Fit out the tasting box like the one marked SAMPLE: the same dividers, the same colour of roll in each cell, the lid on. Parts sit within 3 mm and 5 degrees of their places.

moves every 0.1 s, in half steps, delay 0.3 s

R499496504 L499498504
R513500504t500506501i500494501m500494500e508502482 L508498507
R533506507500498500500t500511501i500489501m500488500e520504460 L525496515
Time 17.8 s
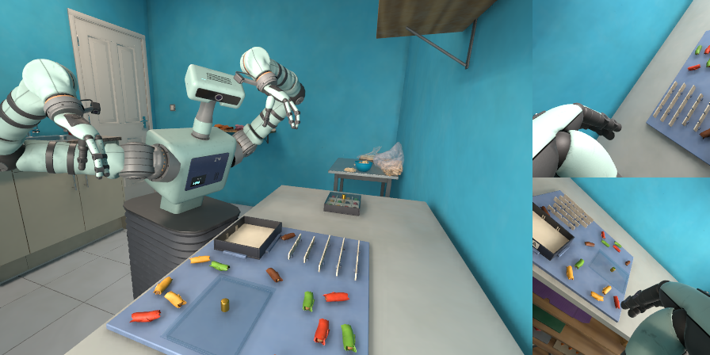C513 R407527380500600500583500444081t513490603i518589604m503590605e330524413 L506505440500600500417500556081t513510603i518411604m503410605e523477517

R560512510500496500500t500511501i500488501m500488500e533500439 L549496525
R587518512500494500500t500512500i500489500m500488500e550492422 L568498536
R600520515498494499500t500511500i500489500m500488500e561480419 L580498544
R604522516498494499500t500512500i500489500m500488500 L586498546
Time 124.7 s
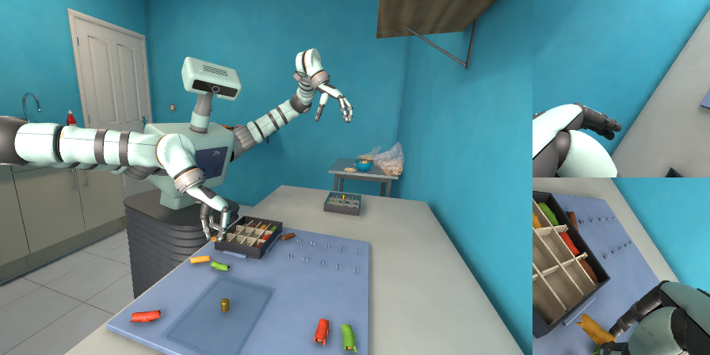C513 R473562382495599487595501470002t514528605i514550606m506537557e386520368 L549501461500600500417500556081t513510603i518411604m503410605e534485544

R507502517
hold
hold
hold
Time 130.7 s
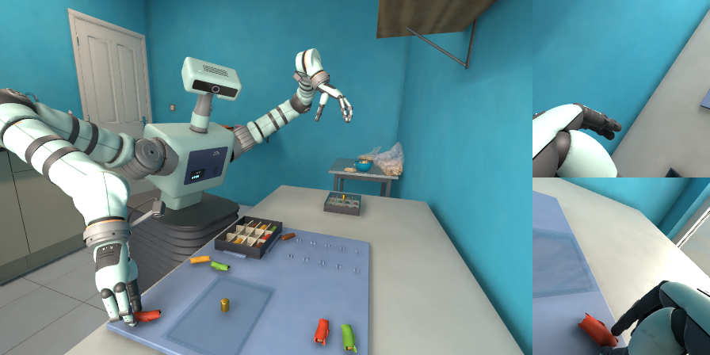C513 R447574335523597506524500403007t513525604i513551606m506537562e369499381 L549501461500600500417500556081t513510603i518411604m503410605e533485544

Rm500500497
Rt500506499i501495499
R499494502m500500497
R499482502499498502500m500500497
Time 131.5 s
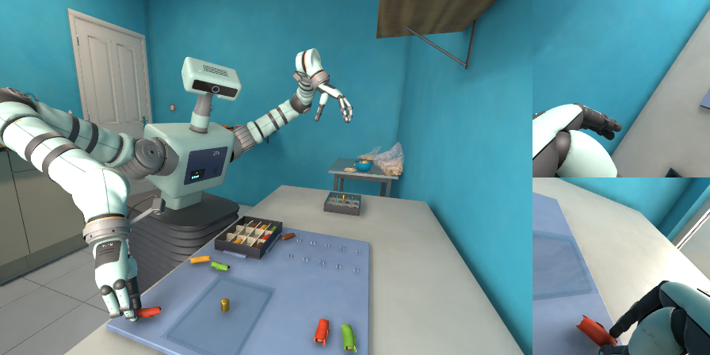C513 R447571335521598506526500403004t513526604i514549606m506537557e368498382 L549501461500600500417500556081t513510603i518411604m503410605e534485544

R543470559494470513500
R548484565494468513500
R548494565494468513500
R548496565492468512500
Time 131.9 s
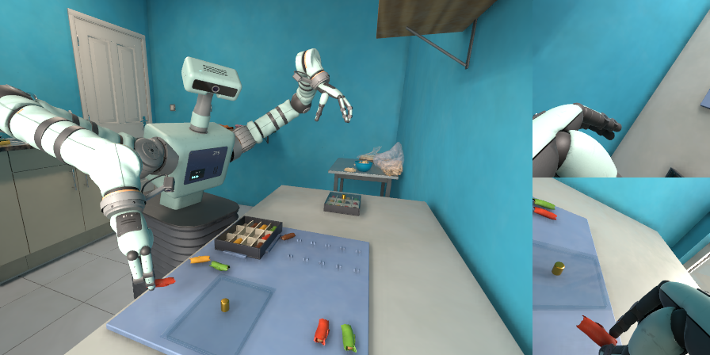C513 R454562344511599505545500411004t513526604i514549606m506537557e368498382 L549501461500600500417500556081t513510603i518411604m503410605e533484544

R547496567490470511500
R545496568490470511500
R547496569490468509500
R547498567490468509500
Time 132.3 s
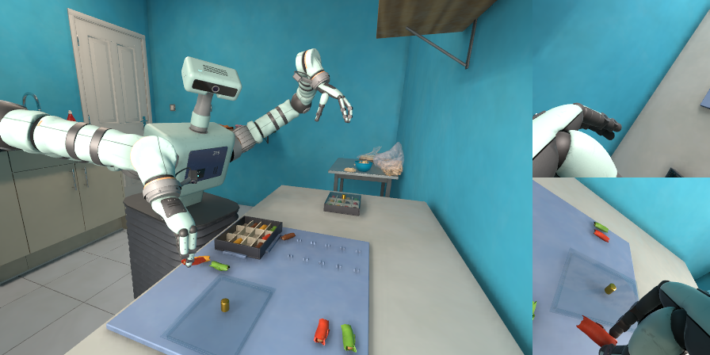C513 R464562358500600500565500424004t513527604i514549606m506537557e374508375 L549501461500600500417500556081t513510603i518411604m503410605e534484544

R547498567489470509500
R547498569489470509500
R545498566489470507500
R541498560489472507500
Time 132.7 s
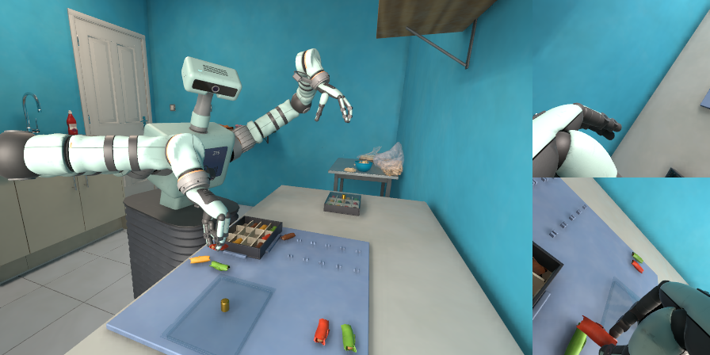C513 R474562372494599491581500442004t513527604i514549606m506537557e386521367 L549501461500600500417500556081t513510603i518411604m503410605e533484544

R535500554490476505500
R524502540493482502500
R514504526496488501500
R506502513497494501500
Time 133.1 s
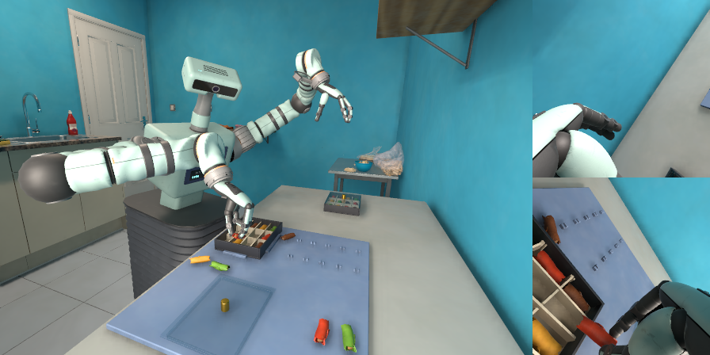C513 R484562385491598481592500460004t513527604i514549606m506537557e402528365 L549501461500600500417500556081t513510603i518411604m503410605e533484544

Rt501505499
hold
hold
hold
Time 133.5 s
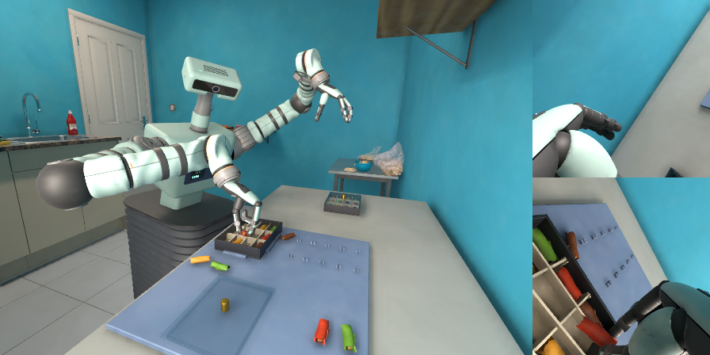C513 R486563388492597478594500465004t513527604i514549606m506537557e406530365 L549501461500600500417500556081t513510603i518411604m503410605e533484544

hold
R497498501
hold
R497496501
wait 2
R501512503500498500500
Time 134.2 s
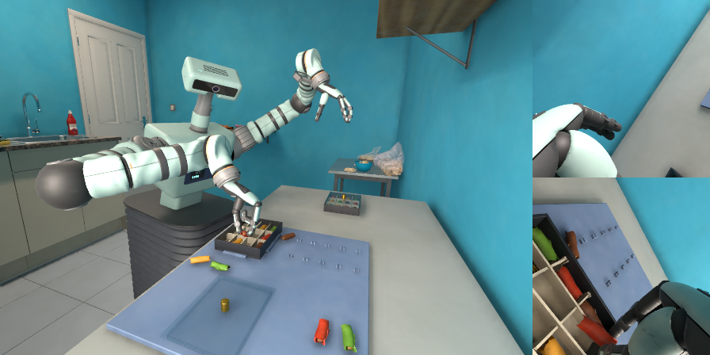C513 R486563388492597478594500465004t513527604i514549606m506537557e405530365 L549501461500600500417500556081t513510603i518411604m503410605e533484544

R503526503501496498500
R503524505
R501514504t501503499i500497499
R501506504t500501500i500499500
Rt500499500i500501500
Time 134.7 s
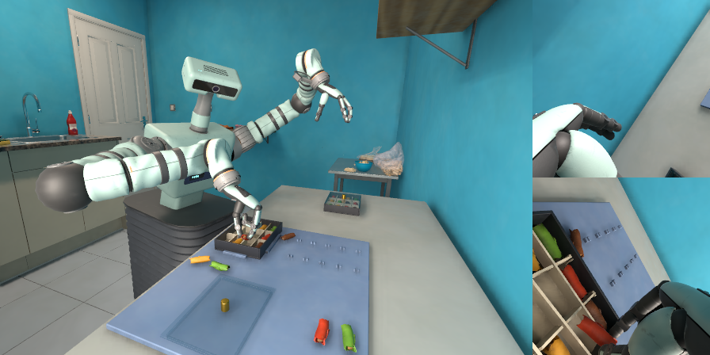C513 R486567388493597478594500467004t513527604i514549606m506537557e405533365 L549501461500600500417500556081t513510603i518411604m503410605e533484544

Rt500499500i500501500
R497498501t500498500i500502500
Rt500498500i500503500
Rt500496500i500504500
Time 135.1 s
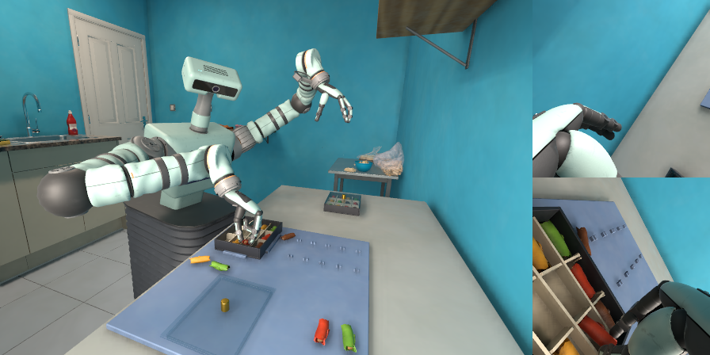C513 R487569389493597478594500467005t513526605i513550606m506537557e406534365 L549501461500600500417500556081t513510603i518411604m503410605e533484544

Rt500497500
R499494502t500499500i500504500m500500502
R503482499m500499503
R508470490499498502500i499502500m500499503
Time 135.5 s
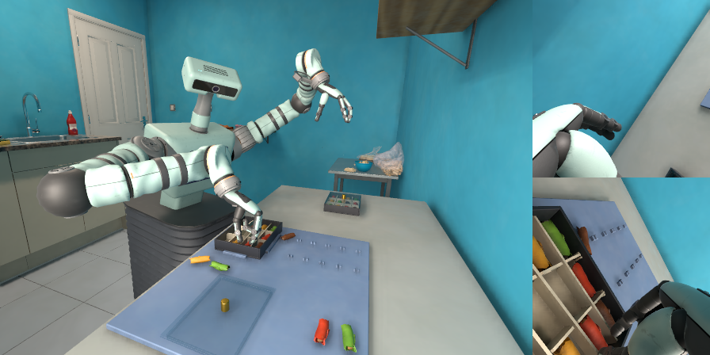C513 R487569389493597478594500467010t513523605i513553606m506537557e405534365 L549501461500600500417500556081t513510603i518411604m503410605e533484544

R527474463497494501500t500499500m500499503
R548484438496492501500t500499500
R559492425496490501500
R562496422494490500500m499501501
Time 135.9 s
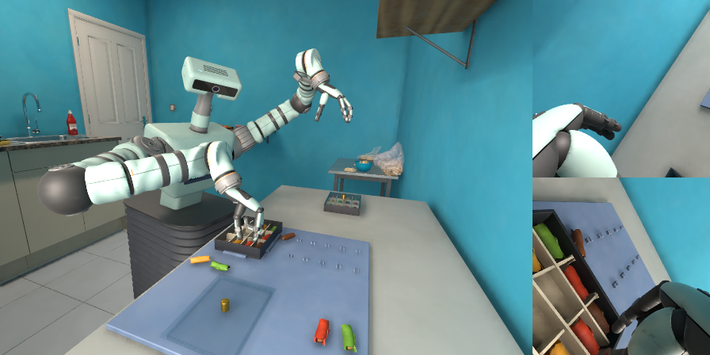C513 R488566386492597478595500468011t513522605i513556606m506536560e406532365 L549501461500600500417500556081t513510603i518411604m503410605e533484544

R561496419494490500500
R560496421494490500500m500501501
R562496422492490499500m500500501
R563496420492490499500
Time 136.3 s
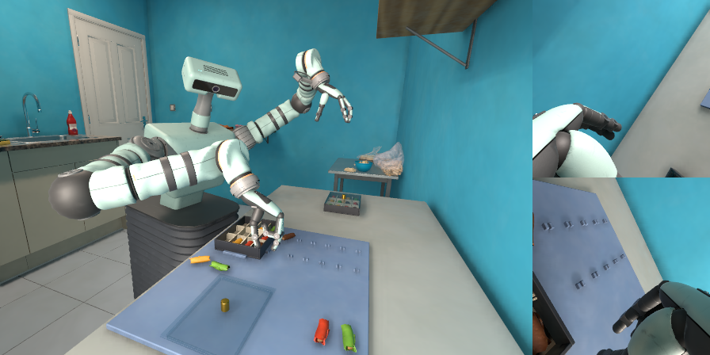C513 R501565370493596475597501475012t513522605i513557606m505536561e413536366 L549501461500600500417500556081t513510603i518411604m503410605e533484544

R563496420492490499500
R560498421492490499500
R556500428494490498500
R548502438494492498500
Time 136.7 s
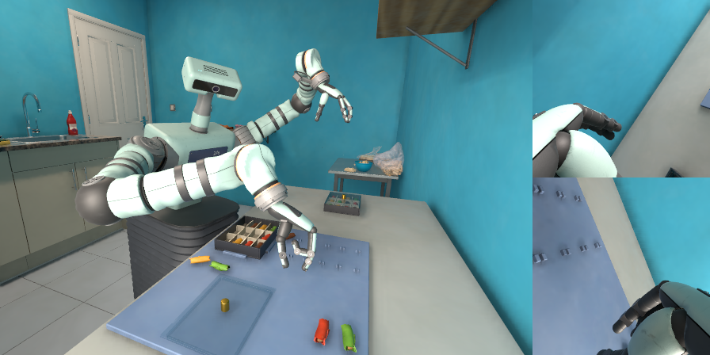C513 R515564352494595470598501482012t513522605i513557606m505536562e425539368 L549501461500600500417500556081t513510603i518411604m503410605e533484544

R534504455494494500500
R520504473494496498500
R508502488
R501500498498500499500
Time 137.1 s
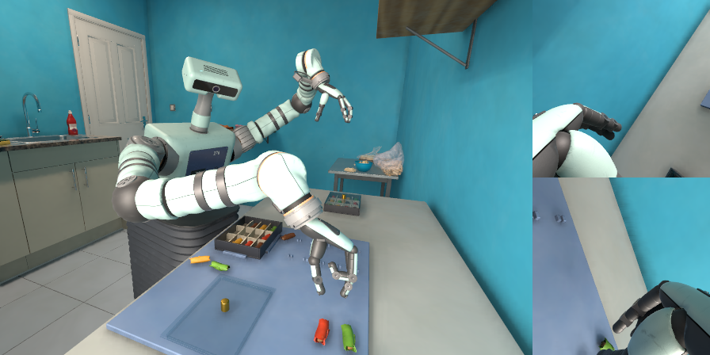C513 R527565336495594467599501488012t513522605i513557606m505536562e438538373 L549501461500600500417500556081t513510603i518411604m503410605e533484544

hold
hold
hold
hold
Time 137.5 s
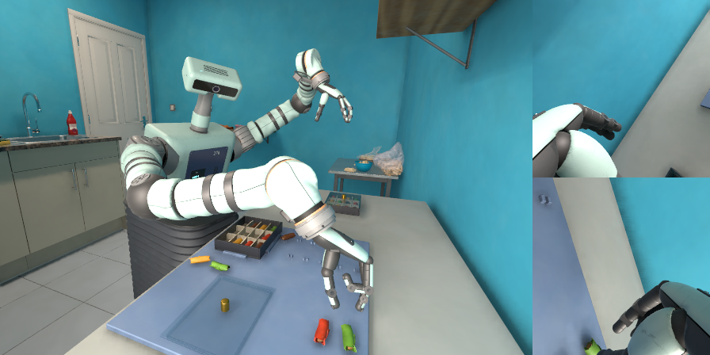C513 R529566334496594466599500490012t513522605i513557606m505536562e440538374 L549501461500600500417500556081t513510603i518411604m503410605e533484544

R497516495500506500500t500501500
R497534490500510500500
R496532492
R497520495498502499500t500503500i500495500
R498510499t500505500i501493500
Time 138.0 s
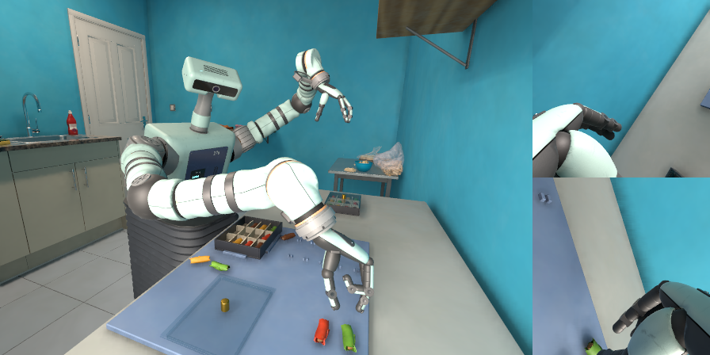C513 R529569333495594466599500487012t513522605i513557606m505536562e440540374 L549501461500600500417500556081t513510603i518411604m503410605e533484544

Rt500505500i501493500
R497498503t500505500i501493500
Rt500502499i500496499
Rt500505498i501493497m500500498
